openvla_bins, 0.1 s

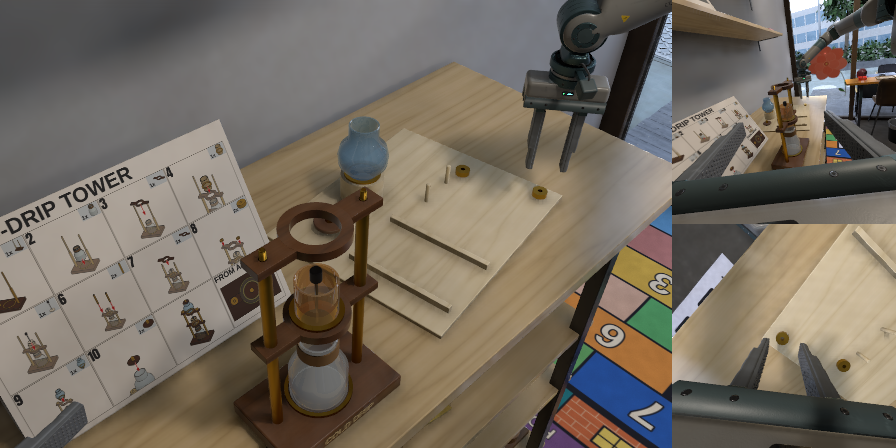R 376 -111 1210, -1 75 66, -99 -11 12, 48. L -158 185 540, 46 -51 73, 89 31 -34, 128. Camera 1611, 1 -75 -67

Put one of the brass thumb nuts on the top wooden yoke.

128 129 129 128 128 128 96 128 128 128 128 128 128 255
